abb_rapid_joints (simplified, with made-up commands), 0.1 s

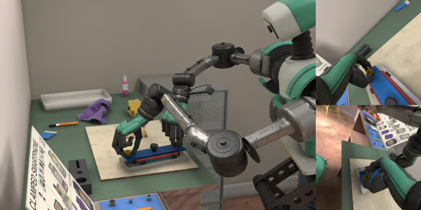R joints 101 57 -98 120 94 -48 -11, 436 -70 64, -1 -1 -100, 33 95 -1, 20, tips 15 29 124, 23 64 125, 6 64 125, -10 40 65, -21 39 58. L joints 72 16 -61 88 26 -93 65, 603 15 64, 0 0 -100, -98 -18 0, 20, tips 15 -30 124, 24 -65 125, 6 -64 125, -10 -40 65, -21 -40 58. Torso joints 203. Base. Camera 467 1238 599, 3 -96 -29, -100 -3 0
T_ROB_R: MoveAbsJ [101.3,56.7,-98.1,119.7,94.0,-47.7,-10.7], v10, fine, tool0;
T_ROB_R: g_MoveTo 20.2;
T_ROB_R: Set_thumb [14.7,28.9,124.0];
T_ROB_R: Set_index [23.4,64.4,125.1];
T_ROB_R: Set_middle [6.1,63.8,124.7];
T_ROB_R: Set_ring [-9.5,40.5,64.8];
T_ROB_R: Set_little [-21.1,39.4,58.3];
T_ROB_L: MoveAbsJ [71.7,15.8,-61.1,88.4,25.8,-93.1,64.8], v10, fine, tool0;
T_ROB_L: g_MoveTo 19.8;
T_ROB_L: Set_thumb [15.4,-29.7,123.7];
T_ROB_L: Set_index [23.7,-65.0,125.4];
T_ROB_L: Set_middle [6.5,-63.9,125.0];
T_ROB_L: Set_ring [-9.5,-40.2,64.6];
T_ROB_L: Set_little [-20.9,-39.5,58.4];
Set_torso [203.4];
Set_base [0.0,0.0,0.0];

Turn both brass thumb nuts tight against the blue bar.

T_ROB_R: MoveAbsJ [103.1,57.6,-100.2,127.6,70.6,-49.7,28.5], v400, fine, tool0;
T_ROB_R: g_MoveTo 4.5;
T_ROB_R: Set_thumb [16.8,42.6,120.4];
T_ROB_R: Set_index [22.4,58.3,123.6];
T_ROB_R: Set_middle [6.1,59.0,122.5];
T_ROB_R: Set_ring [-9.5,40.4,62.0];
T_ROB_R: Set_little [-21.0,39.3,56.9];
T_ROB_L: MoveAbsJ [70.7,21.6,-59.0,91.1,36.4,-80.8,43.6], v300, fine, tool0;
T_ROB_L: g_MoveTo 4.1;
T_ROB_L: Set_thumb [16.0,-40.4,120.9];
T_ROB_L: Set_index [22.8,-57.9,123.4];
T_ROB_L: Set_middle [5.5,-57.2,123.1];
T_ROB_L: Set_ring [-9.5,-40.2,61.7];
T_ROB_L: Set_little [-20.7,-39.1,56.2];
Set_base [0.1,-0.2,0.0];
